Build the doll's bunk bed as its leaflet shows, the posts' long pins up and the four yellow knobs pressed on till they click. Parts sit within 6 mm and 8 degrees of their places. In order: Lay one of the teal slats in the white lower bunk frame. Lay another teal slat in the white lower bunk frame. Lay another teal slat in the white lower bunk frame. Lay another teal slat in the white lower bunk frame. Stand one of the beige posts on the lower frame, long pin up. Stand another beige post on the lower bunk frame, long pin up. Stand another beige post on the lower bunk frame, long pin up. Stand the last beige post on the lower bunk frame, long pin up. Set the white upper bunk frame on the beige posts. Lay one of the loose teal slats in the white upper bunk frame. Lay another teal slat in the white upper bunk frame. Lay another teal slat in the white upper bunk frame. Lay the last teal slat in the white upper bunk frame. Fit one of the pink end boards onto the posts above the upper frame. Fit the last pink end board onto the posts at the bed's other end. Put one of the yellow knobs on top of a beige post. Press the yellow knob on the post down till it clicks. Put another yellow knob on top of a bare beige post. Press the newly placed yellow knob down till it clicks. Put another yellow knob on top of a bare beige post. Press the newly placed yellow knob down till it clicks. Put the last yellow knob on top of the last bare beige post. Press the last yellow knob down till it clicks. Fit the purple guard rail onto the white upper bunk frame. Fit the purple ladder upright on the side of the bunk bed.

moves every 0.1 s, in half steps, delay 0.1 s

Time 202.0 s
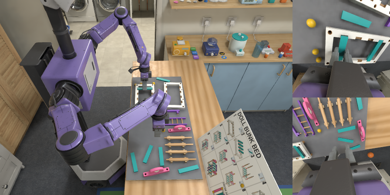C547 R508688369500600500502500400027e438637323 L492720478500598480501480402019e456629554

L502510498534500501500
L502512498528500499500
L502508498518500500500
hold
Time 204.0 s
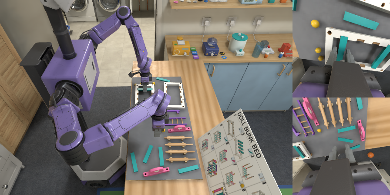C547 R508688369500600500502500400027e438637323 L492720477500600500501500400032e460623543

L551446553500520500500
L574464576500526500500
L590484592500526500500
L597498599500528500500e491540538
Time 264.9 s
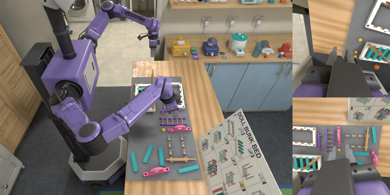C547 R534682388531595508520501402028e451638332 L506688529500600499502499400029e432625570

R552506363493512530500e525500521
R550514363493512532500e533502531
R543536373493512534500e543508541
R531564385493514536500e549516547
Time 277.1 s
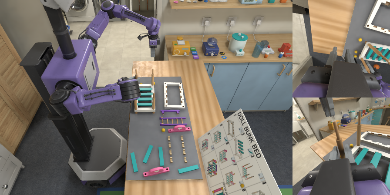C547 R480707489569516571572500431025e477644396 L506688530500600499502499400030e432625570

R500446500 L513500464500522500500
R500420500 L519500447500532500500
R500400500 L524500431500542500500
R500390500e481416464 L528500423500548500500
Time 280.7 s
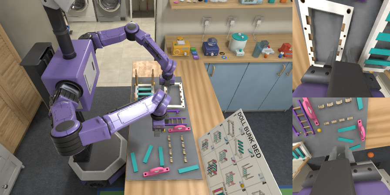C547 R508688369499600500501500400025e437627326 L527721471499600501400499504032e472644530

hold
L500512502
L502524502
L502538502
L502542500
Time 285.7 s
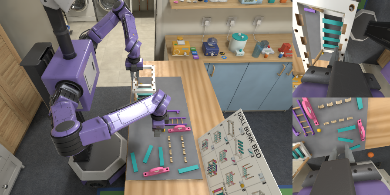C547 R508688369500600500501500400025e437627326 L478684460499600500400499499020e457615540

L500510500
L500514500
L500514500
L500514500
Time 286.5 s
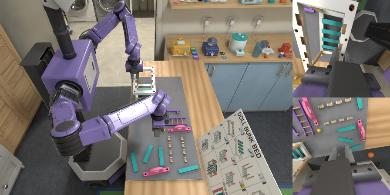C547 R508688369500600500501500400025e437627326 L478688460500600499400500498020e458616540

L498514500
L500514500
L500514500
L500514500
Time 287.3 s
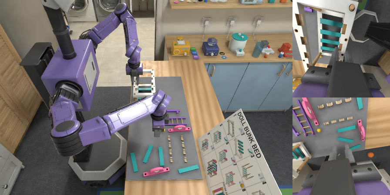C547 R508688369500600500501500400025e437627326 L478692460500600499400500498020e460619540

L500514500
L500514500
L498514500
L498512500
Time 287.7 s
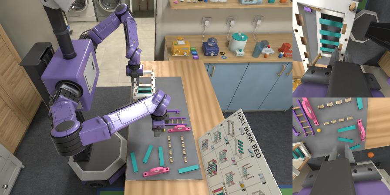C547 R508688369500600500501500400025e437627326 L478695460500600499400500498020e460620540

hold
hold
hold
L500498500
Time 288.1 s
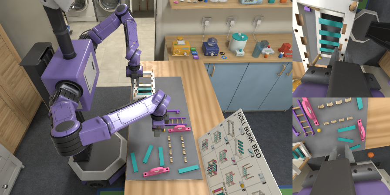C547 R508688369500600500501500400025e437627326 L478696460500600500400500498020e461620540

hold
hold
hold
L500500500500500500510
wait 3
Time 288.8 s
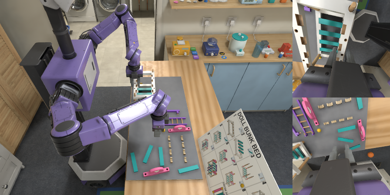C547 R508688369500600500501500400025e437627326 L478696460500600500400500498030e461620540

hold
hold
R508504496500498500507 L500490500
R518512488500496500500 L500474500500498500500
R537526473500494500500 L500446502500496500500
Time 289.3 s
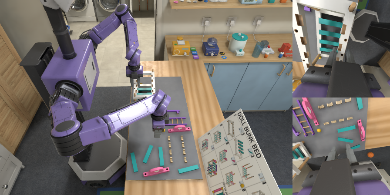C547 R509688369500600500502500400032e437627326 L478695460500600500400500498030e460619540

R555540459500492500500 L502422508500490500500
R573552444500488500500 L511404530500478500500e459464527
R584562436500486500500 L524402557500466502500
R592566432500484498500 L536422589500460502500
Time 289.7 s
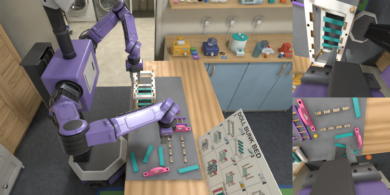C547 R519695361499600500508500400032e443629328 L480682463501600500401501489030e455614543

R596568429500484498500 L545448613500460502500
R596570429498484498500 L549474629500462500500e442518580
R594572431498484498500 L552490635500462500500e446530577
R584576438498484498500 L552498637502464500500e450538573
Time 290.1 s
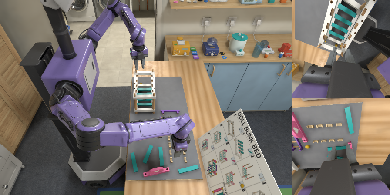C547 R534706351498600500516500401032e454635335 L487675482500600499405500468030e445615555

R573576448500484496500 L554502639502464502500
R551574463500488496500 L554502639502464502500
R531566475500490496500 L554504639502464502500
R516552488 L552506639502464500500
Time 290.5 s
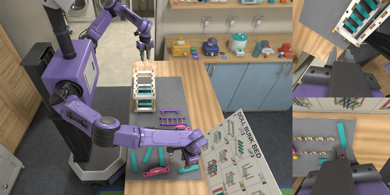C547 R543718344499600500524501403032e462643341 L495675503500600499413499451030e438621565

R506536494 L550510637502464500500e469538537
R502520498 L545526625502462500500
L541544609502462500500
L530558579502466500500
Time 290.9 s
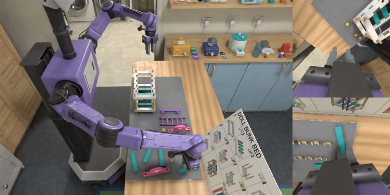C547 R544722343500600500525500403032e463645342 L503678522500600499424499435030e433626570

L519562553502472500500
L511554528502480500500
L504540514502486500500
L502524506
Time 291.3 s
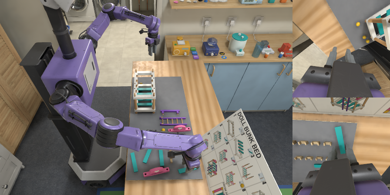C547 R544723343500600500525500403032e463645342 L505686529500600499434499425030e433630572

R500500500 L500512502
hold
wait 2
R502508500
R502518500500502500500e504516502
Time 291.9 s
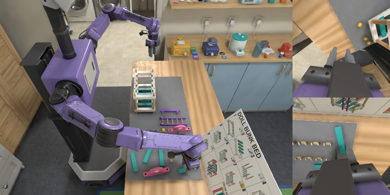C547 R544723343500600500525500403032e463645342 L505688529500600500435500424030e433630572

R502530500
R502534498
R500532498
R500526500
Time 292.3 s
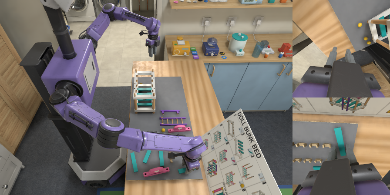C547 R544727343500600500524500403032e464648343 L505688529500600500435500424030e433630572

R500516500
hold
hold
R500500500500500500468
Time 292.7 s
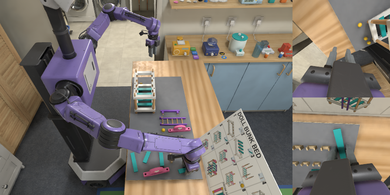C547 R544730343500600500524500403032e464649343 L505688529500600500435500424030e433630572

hold
hold
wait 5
R500488500
R498474504
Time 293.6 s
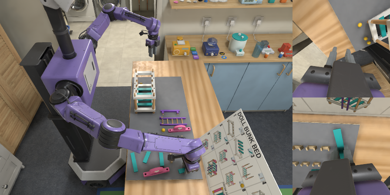C547 R544730343500600500524500403019e464649343 L505688529500600500435500424030e433630572

R496450518498502500500
R493430540496504498500
R490420570494506498500
R487420598494508498500e488444500
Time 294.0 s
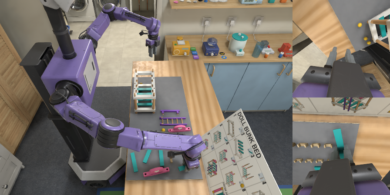C547 R544722346501600499523499403019e462643342 L506688529500600500435500424030e433630572

R483426616494508498500
R481432627494508498500
R479436629494506498500
R475438631494506498500e509448538
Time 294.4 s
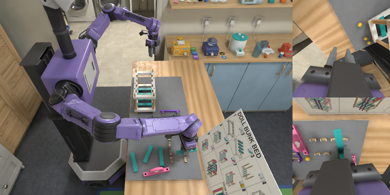C547 R542710364502600495518495402019e462634344 L505688529500600500435500424030e433630572

R469438631494506498500e509450542
R463440629494508498500e507450544
R455440625494508498500e503448544
R445442622494508498500e501446546
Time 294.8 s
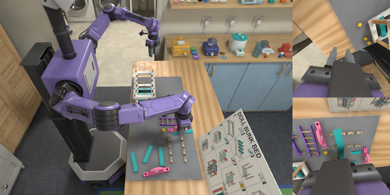C547 R537701384504600491515491402019e463626351 L505688529500600500435500424030e433630572

R435444618494506498500e495444544
R427446614494506500500e491442544
R419448608494506500500e487442544
R413450604494506500500e485442544
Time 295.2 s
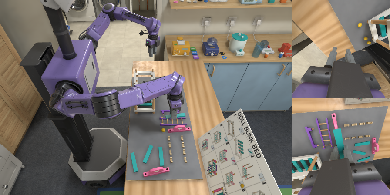C547 R527692403504599488511487401019e462617358 L505688529500600500435500424030e433630572

R409450602494506500500e481442547
R407450601494506500500e479444551
R405452601496506500500
R403454601496506498500
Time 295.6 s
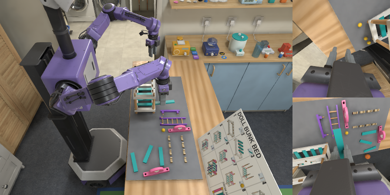C547 R513684419505599484508484402019e459608366 L505688529500600500435500424030e433630572

R403456603496506498500
R405466601494506498500e474454573
R412494590494506500500e484470572
R426526576494508500500e496486568
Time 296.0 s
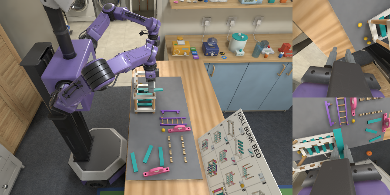C547 R498678435505598481504481402019e455600377 L505688529500600500435500424030e433630572

R449552551494506500500e507500556
R471564529e515510540
R486556512498502500500e517514524
R494542504e512512512
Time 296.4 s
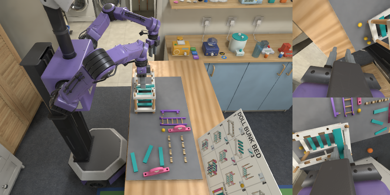C547 R490685443505597477501477403019e456600384 L505688529500600500435500424030e433630572

R498524500e508508504
hold
hold
hold
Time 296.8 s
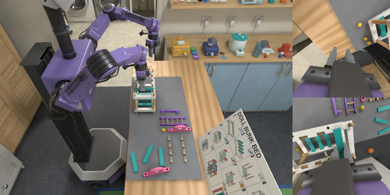C547 R489689443505597477501477403019e457601385 L505688529500600500435500424030e433630572

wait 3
R500502500
R500506498
R500510496500502500500
R498510496
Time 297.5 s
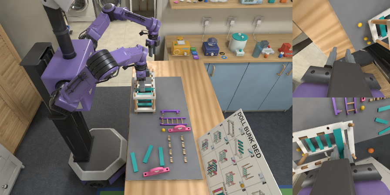C547 R490690443505597477501477403019e457602385 L505688529500600500435500424030e433630572

R496506498
R494504500500500504500
R496504500500500510500
R498504502
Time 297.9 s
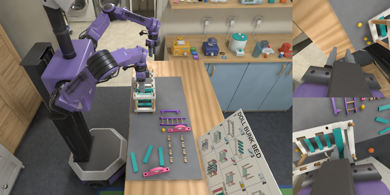C547 R489691443503597477500477403019e458602385 L505688529500600500435500424030e433630572

R502504504504500508500
R500504504516500504500
R500506502530500501500
R500508498536500499500e506520422
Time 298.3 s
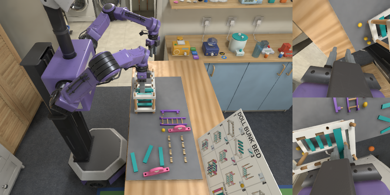C547 R489692444500599484501484401019e459603382 L505688530500600500435500424030e433630572

R502512496534500499500e506524424
R500510498524500499500e507520444
Re503512468
R500502502506500500500
